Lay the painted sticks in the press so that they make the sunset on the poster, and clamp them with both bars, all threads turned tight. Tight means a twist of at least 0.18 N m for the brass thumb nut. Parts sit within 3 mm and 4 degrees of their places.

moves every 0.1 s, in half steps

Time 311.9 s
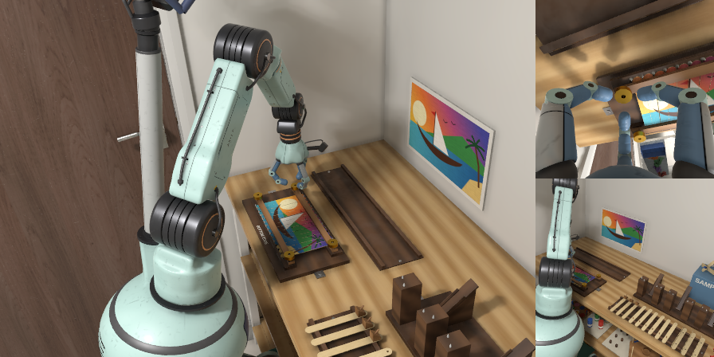C532 R494713578501600500449500414039t500473633i524513633m476513633e473591520

R502522501t500505500i495498500m505498500
R500522500502504501500
R500516500502504501500i495498500m505498500
R500510500500504500500t500503500i495497500m505497500
R500504500500504500500t500503500i496497500m505497500
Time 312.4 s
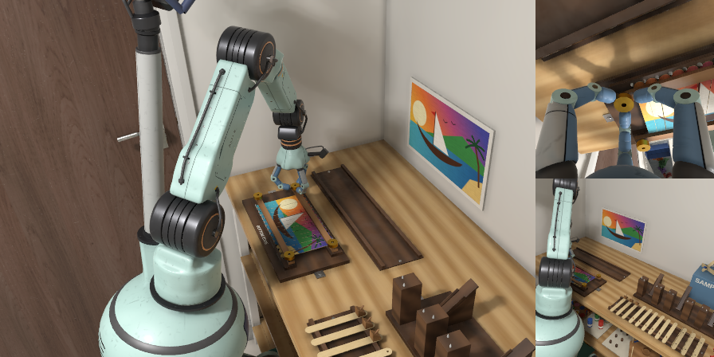C532 R495718578501600501446501416029t500478633i519511633m481511633e474593522

Ri496497500m505497500
Rt500503500i500500499m502498500
Rt500501499i497498498m503498498
Rt500505496i491495494m509495493
R500500500500508500500t500506495i488493493m511494492
R500500500500550500500i490494493
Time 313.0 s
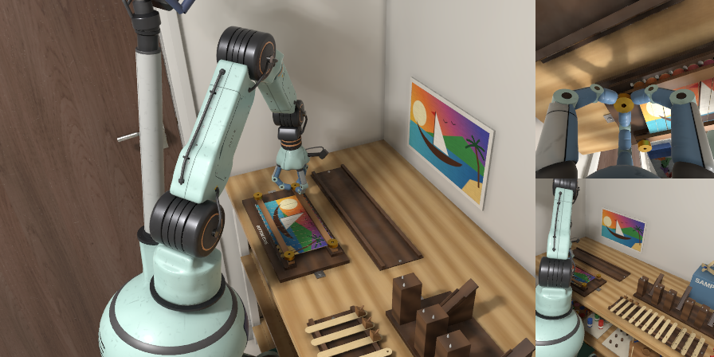C532 R495718578501600501443501418021t500481632i515509632m485509632e474593522

R502500501500594500500
R502498501500612500500t500506497i490495494
R502498501500618500500m510492493
R502498501500618500500t500507496i488494492m511491492
R503498500500620500500t500508495i486493491m512490491
